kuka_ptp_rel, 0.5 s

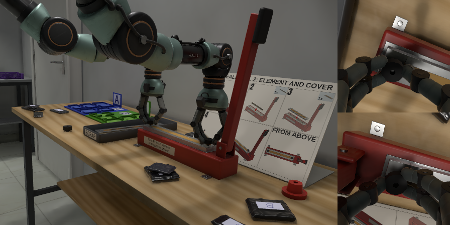R joints 42 -10 48 -7 -90 -102, 618 -145 89, 0 0 -100, -32 95 0, 16, tips 0 -16 145, 12 17 146, -12 17 146. L joints 42 -11 47 -8 -90 116, 618 132 90, 0 0 -100, 32 -95 0, 16, tips 0 17 144, 12 -15 146, -12 -15 146. Torso joints 821. Base. Camera -8 -686 324, 64 74 -19, 76 -65 4

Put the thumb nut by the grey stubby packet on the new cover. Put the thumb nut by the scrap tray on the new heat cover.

R: PTP_REL {A1 -0.50, A2 -0.05, A3 0.76, A4 0.01, A5 -0.23, A6 59.85}
R: GRIP(1.1)
L: PTP_REL {A1 0.15, A2 -0.03, A3 -0.39, A4 -0.12, A5 0.20, A6 -59.84}
L: GRIP(1.1)
